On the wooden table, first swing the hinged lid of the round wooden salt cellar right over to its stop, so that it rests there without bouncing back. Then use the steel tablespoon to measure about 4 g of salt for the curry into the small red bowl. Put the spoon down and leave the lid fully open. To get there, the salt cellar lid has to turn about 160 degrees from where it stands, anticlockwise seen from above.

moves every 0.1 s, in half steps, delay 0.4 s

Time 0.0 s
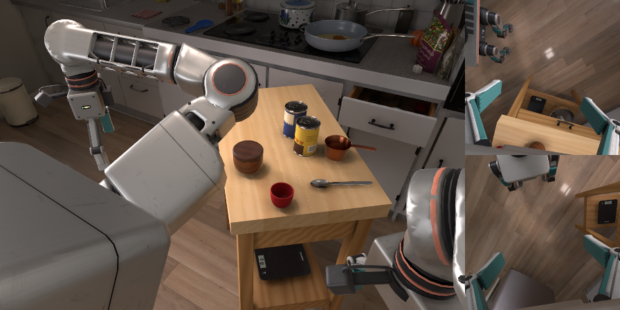C540 R545622293500600500477500597144e539565209 L416624406500600500477500597144e495573381

hold
L497488497496500507500
L492468493490500518500
L486440485481498536500
L482412476468496555500
L484388464457492572500
L489372455447488584500
L503364449439480588500
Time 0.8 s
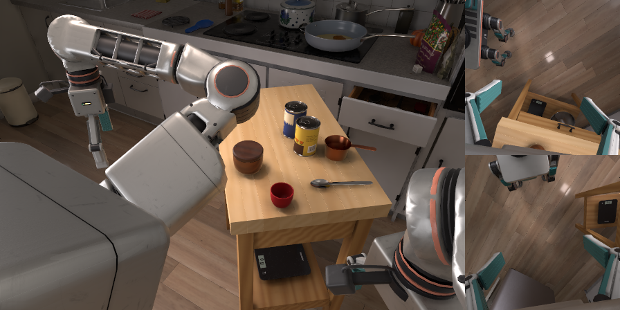C540 R545622293500600500477500597144e539565209 L415621405494600497477502597144e496574380

L522362444435472587500
L544368445433462582500
L567374445432454577500
L593388451435442568500
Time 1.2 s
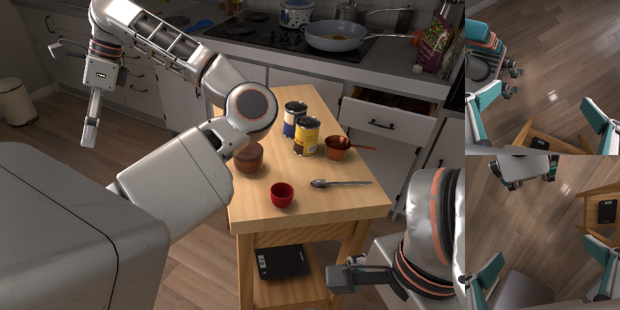C540 R545623293500600500477500597144e539565209 L412603399457586472469515594144e503583377

L616402458441434561500e483584543
L633424468453426550500e467596559
L643448477466424544500e439624582
L640472489479426535500e401648603
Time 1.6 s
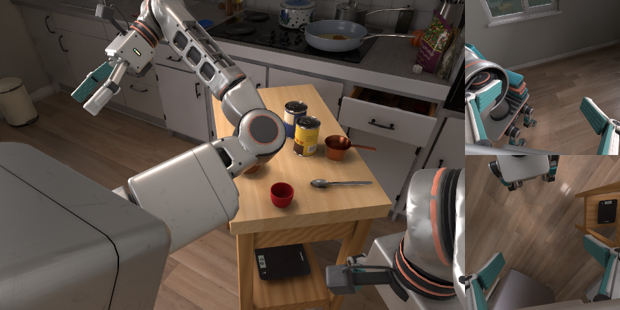C540 R545622293500600500477500597144e539565209 L418583391437549440445527579144e507598378

L626494499492434527500e356660619
L614508504500440521500e325640618
L609518507507444517496e317604603
L613530512516444515500
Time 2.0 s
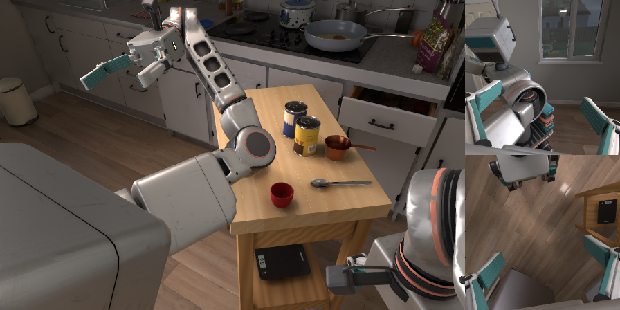C540 R545623293500600500477500597144e539565209 L442568384462506408410521538144e503613386

L617544520524444516500e297530580
L622562532534444519497e291492571
L626582545544444520500e291452559
L625600557556446522496e297404548
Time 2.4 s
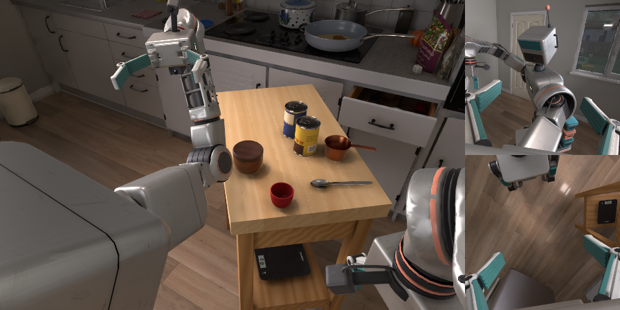C540 R545622293500600500477500597144e539565209 L459569385490501401401510510144e479637404

L617614570568454523500e321368530
L601622579575462527497e363340516
L587626590580472531500e398316500
L570626599579480535496e434302484
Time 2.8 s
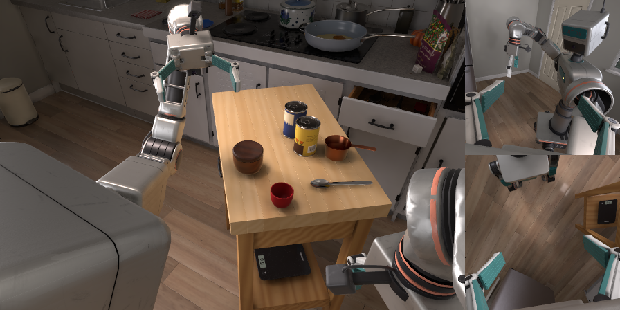C540 R545623293500600500477500597144e539565209 L482579391523521405403500476134e445639416

L555624607580488539500
L541618611577492543496
L531614616576496545500
L520606619571496547500
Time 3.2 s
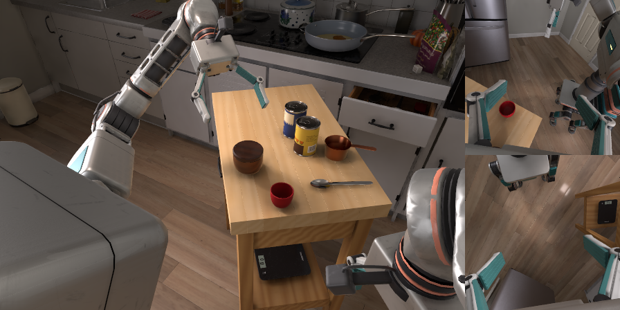C540 R545623293500600500477500597144e539564209 L499600404534561428410498456127e419615419

L510594616565496545500
L503576599555496540500
L497556577541496531500
L496536553527496521500
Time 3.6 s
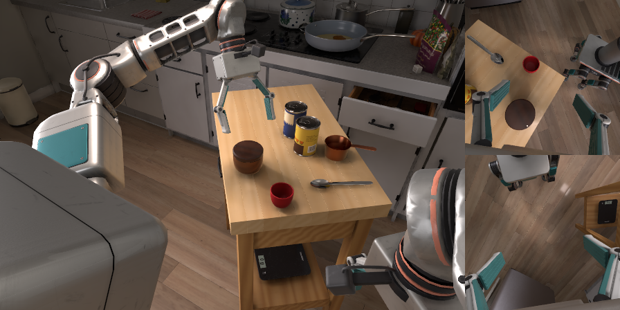C540 R545623293500600500477500597144e539564209 L505620423516591462413495451122e419585414

L497518529515498511500e518498497
Le504504501
hold
hold
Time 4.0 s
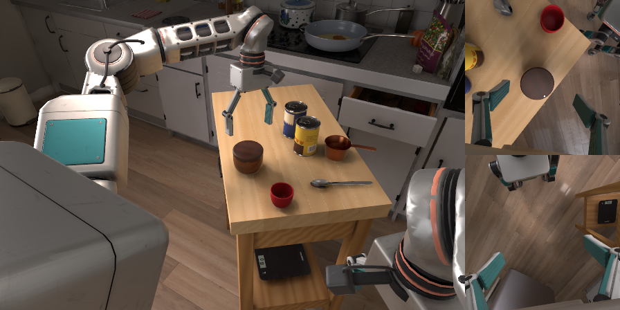C540 R545623293500600500477500597144e539564209 L505632439494599489416489447122e432573411

hold
L504514499497500503500
L506532500495500509500
L510556501490500518500
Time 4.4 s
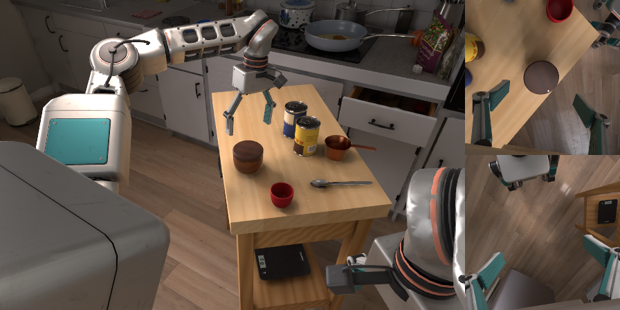C540 R545622293500600500477500597144e539565209 L505634441491599494416489446122e434573410

L510576501487500521492
L505586497488500517500
L495588494493500510488
L487574494
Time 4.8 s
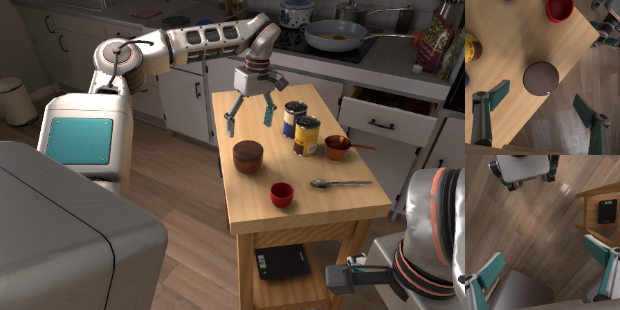C540 R545622293500600500477500597144e539565209 L506637441488599492417486446122e436573410

L487556494
L493534496500500500500
L497516497
hold
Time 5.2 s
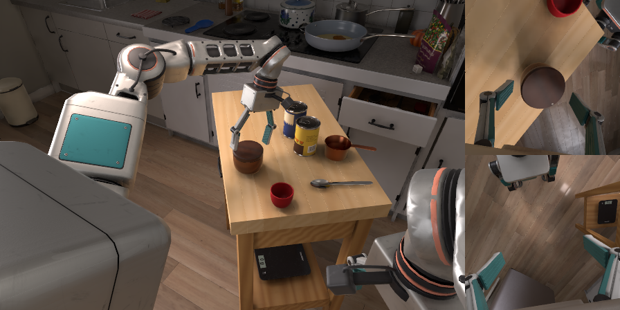C540 R545623293500600500477500597144e539565209 L506650441478597486419474448110e446576411

L500500500500500500497
hold
L500500500500500500492
hold
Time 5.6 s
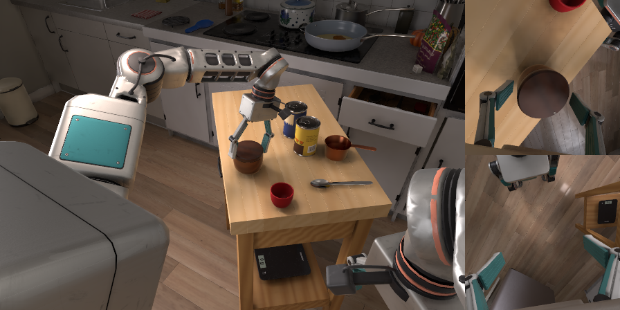C540 R545623293500600500477500597144e539565209 L505656440478597486419474448110e444580412

L500500500500500500479
L500500500
hold
hold
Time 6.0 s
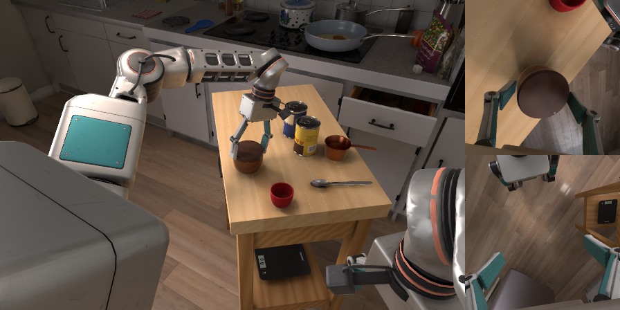C540 R545623293500600500477500597144e539565209 L505656440478597486419474448102e444580413

hold
hold
hold
L500502500500500500510
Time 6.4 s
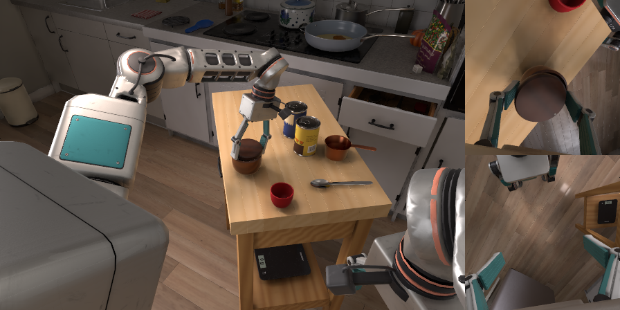C540 R545623293500600500477500597144e539565209 L505656440478597486419474448090e444579412

L500502500500500500506
hold
hold
L501496504503490497500
L501494511507474492500e470514509
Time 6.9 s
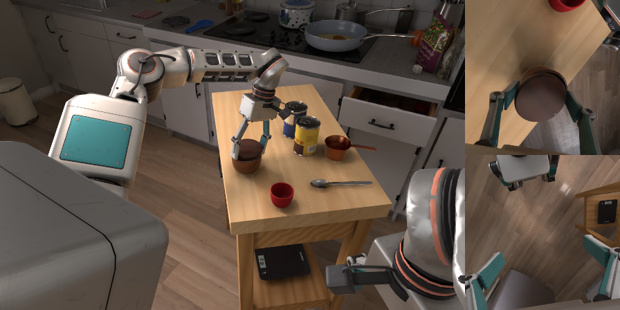C540 R545623293500600500477500597144e539565209 L505656440478596486419474448091e444579412

L502490515510460486500e450522514
L502488515517458480500
L502486515522456477500
L500486515524452478500
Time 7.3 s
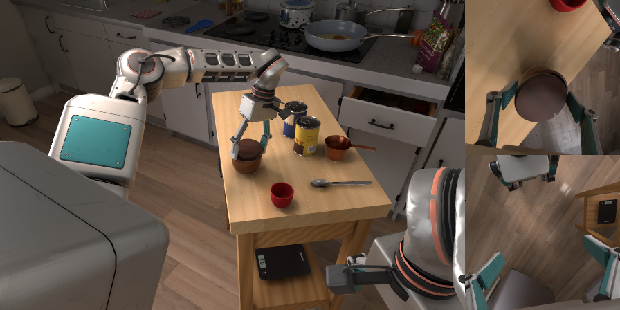C540 R545622293500600500477500597144e539565209 L505656440479597486420475445097e444580413

L499488516520444483500
L498492520516436490500
L495496524510428495500e481524507
L492498525504422499500e491516503
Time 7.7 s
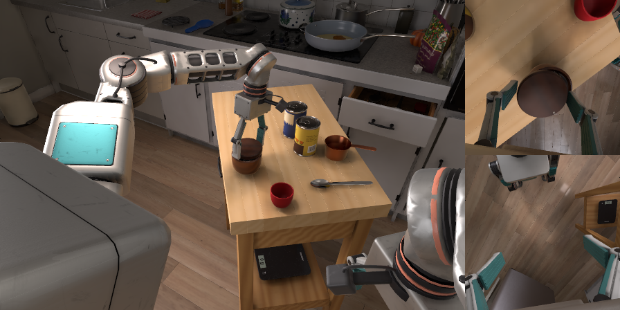C540 R545622293500600500477500597144e539565209 L505654443492599492434489426097e434584415

L488500526502418501500e494518505
L486500525500416500500
L482500524500416500500
L479500521500416500500
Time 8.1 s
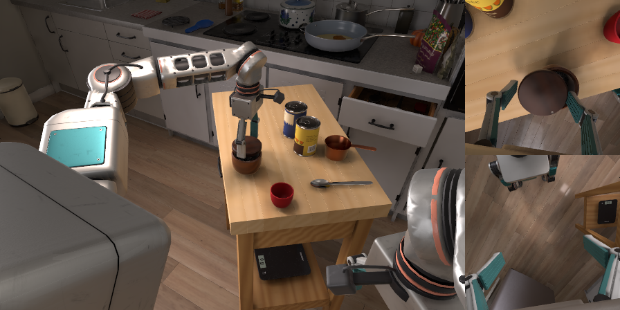C540 R545623293500600500477500597144e539565209 L504653446500600500465500406097e426589416

L478502518500416500500
L476500516500416500500
L474500511500416500500
L472500508499416502500e480538504
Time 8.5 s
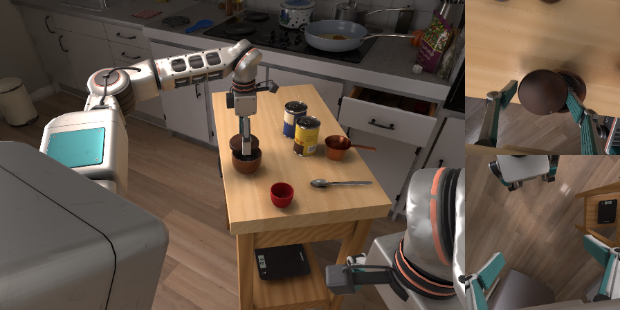C540 R545622293500600500477500597144e539565209 L502653450500600500513500401097e424592417

L472500504499416502500e480542504
L470502501499416502500e482548505
L471500497500418500500e480532502
L472500496500420500500e474504496
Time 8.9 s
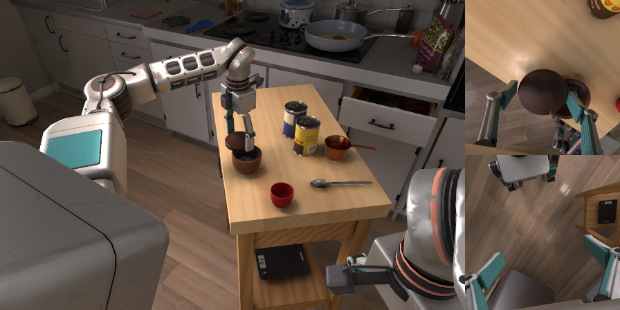C540 R545623293500600500477500597144e539565209 L498653453501600500558499419097e421595418

L473500492501424503500
L474500490499428502500
L478500489499432502500
L480500490500438500500
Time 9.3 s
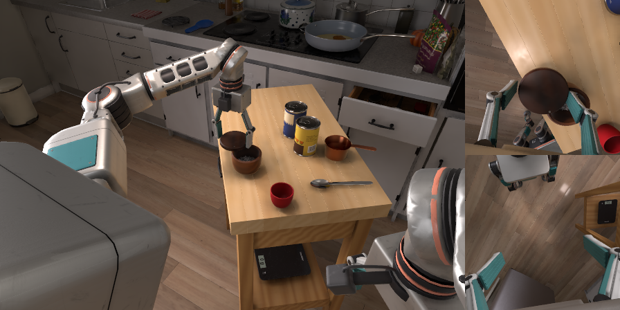C540 R545622293500600500477500597144e539565209 L493653453501600500589499455097e418603418

L483500488500446500500
L487502488500454500500
L490500491499462502500
L492500491499468502500
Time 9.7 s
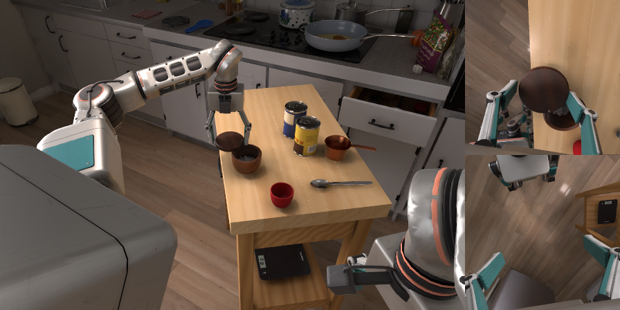C540 R545622293500600500477500597144e539565209 L489653451500600500600500495097e414601417

L494500492500474500500
L496500492500478500500
L495500494498484499500
hold
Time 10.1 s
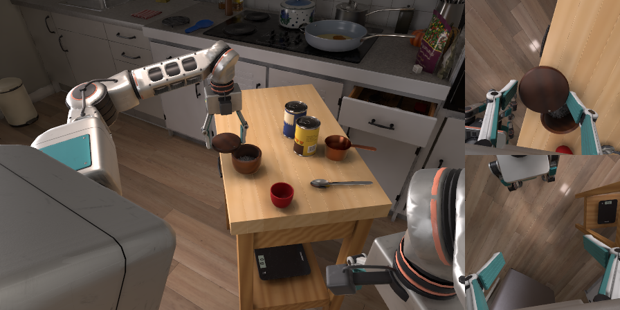C540 R545623293500600500477500597144e539565209 L487653450500600501598500519097e411599416

hold
L500500500500500500500
hold
hold
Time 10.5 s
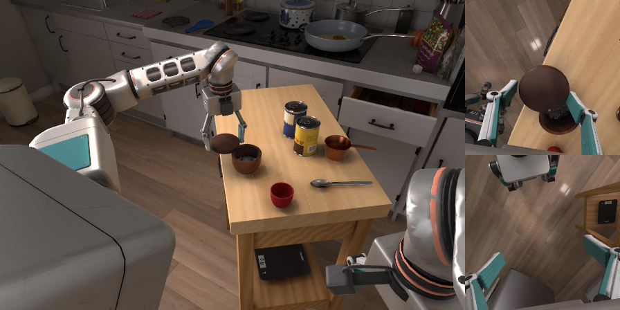C540 R545622293500600500477500597144e539565209 L486653448500600500594500534097e409599416

L498500499500498500500
L496500499500494500500
L497500497
L497500497
L499500497500498500500
L498498499500498500511
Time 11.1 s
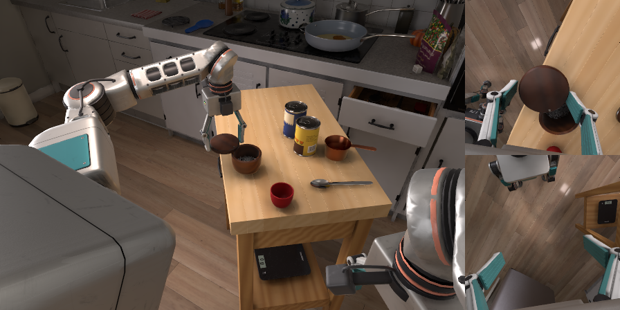C540 R545622293500600500477500597144e539565209 L486653448500600500594500534097e409599416

L500484500
L500466500500500500510
L505438497500504500500
L512422495502508501491e525488506
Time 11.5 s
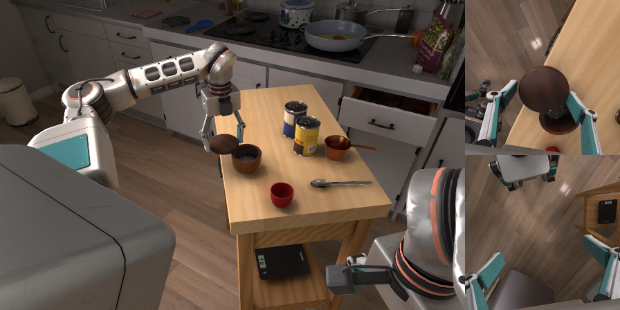C540 R545622293500600500477500597144e539565209 L486653448500600500593500537097e409598415

L528428490502516501500e537490507
L542450486502526501500e542478505
L551470482502532501500e544460499
L563480480504538501489e544442493
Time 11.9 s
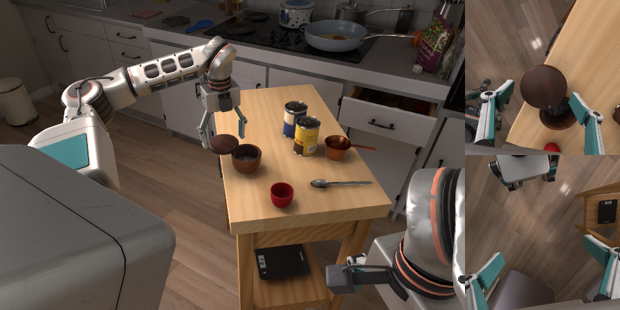C540 R545622293500600500477500597144e539565209 L486648448500600500593500537107e409597415

L584486474504550499500e557418484
L607496464506564500489e579406476
L631506457507578498500e596418475
L645512451508586496490
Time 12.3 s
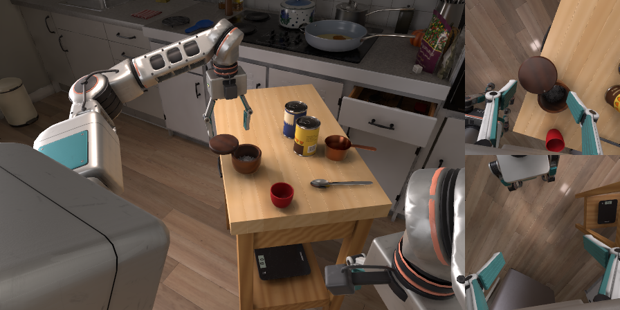C540 R545623293500600500477500597144e539565209 L491638446499600501597500525099e415594416

L649514450506588494500
L648512449506590494489
L648512449507590492500
L648516449505590491492
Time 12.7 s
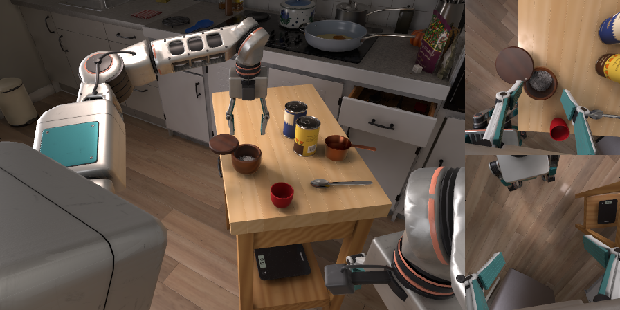C540 R545622293500600500477500597144e539565209 L507636441499600505600502492077e428579413

L643522452505586491500
L637530457505582491493e600520474
L628542458503576490500
L619552461503572490495
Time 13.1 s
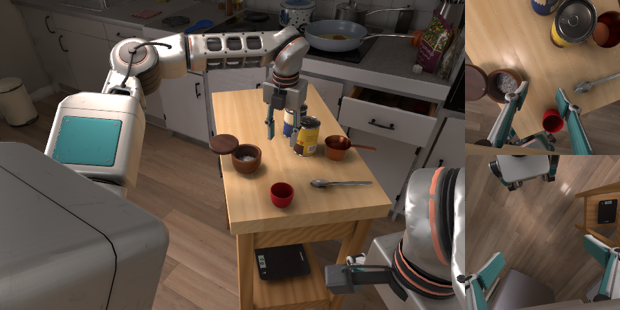C540 R545622293500600500477500597144e539565209 L532639433503600507583501444056e447572409

L607558466501566490500
L595558469501558490500
L577548476500546492500
L557536484502534494500
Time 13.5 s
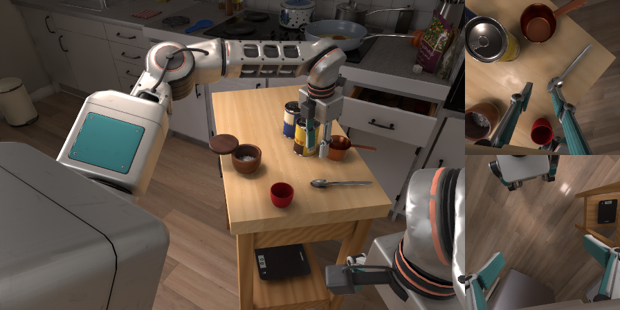C540 R545622293500600500477500597144e539564209 L555643425510599506548501412041e466574404

L536522492501522496500
L518510497501512496497
hold
L500500500501500498500
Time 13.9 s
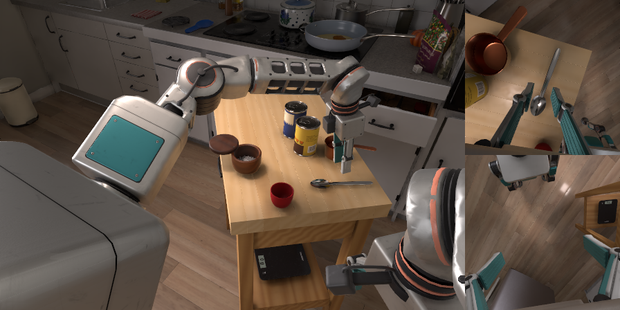C540 R545623293500600500477500597144e539565209 L571653420515599502515499401036e479581400

hold
hold
hold
hold
